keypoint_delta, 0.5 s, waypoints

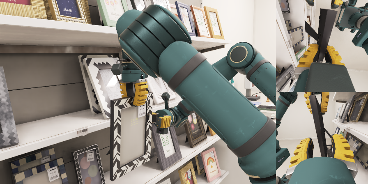R 42 215 859, -57 -14 -81, -81 -8 59, 48. L -16 132 766, 1 100 0, 78 -1 -63, 11. Camera 1376, 0 13 99, 100 2 0

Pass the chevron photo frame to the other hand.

R457491442497499502504499497 L500498499496500504505500497
